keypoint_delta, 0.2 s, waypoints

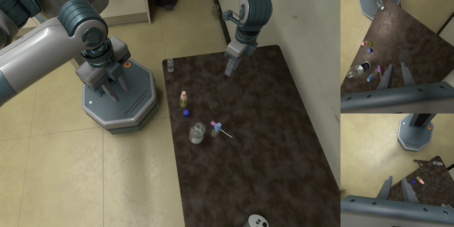R -174 558 307, 1 100 -1, 61 0 79, 35. L 208 704 478, -5 100 -5, 65 7 76, 29. Camera 903, -4 92 39, 100 4 0

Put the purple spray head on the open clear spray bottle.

R458500519499500502499500502 L458578379502501496502500497
